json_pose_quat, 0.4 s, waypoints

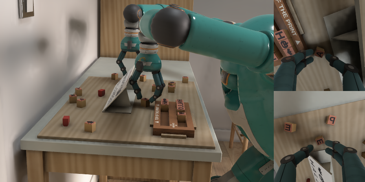R 457 -286 59, 0 0 -100, -96 29 0, 31, tips 0 -24 146, 12 23 147, -12 23 147. L 424 -13 43, 1 0 -100, 86 -51 1, 31, tips 0 25 146, 12 -24 147, -12 -23 146. Base. Camera 559 1097 382, -9 -96 -28, -100 8 3
{"right": {"position": [0.457, -0.286, 0.059], "rotation": [0.000, 0.595, -0.804, -0.003], "gripper": 0.031, "thumb": [0.000, -0.024, 0.146], "index": [0.012, 0.023, 0.147], "middle": [-0.012, 0.023, 0.147]}, "left": {"position": [0.424, -0.013, 0.043], "rotation": [0.002, 0.870, 0.494, 0.002], "gripper": 0.031, "thumb": [0.000, 0.025, 0.146], "index": [0.012, -0.024, 0.147], "middle": [-0.012, -0.023, 0.146]}, "base": [0.000, 0.000, 0.000]}

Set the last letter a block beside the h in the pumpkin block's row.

{"right": {"rotation": [0.001, 0.596, -0.803, -0.003], "gripper": 0.030, "thumb": [0.000, -0.024, 0.145]}, "left": {"position": [0.425, -0.013, 0.036], "rotation": [0.004, 0.869, 0.494, 0.003], "gripper": 0.019, "thumb": [0.000, 0.018, 0.146], "index": [0.012, -0.019, 0.147], "middle": [-0.012, -0.019, 0.146]}}
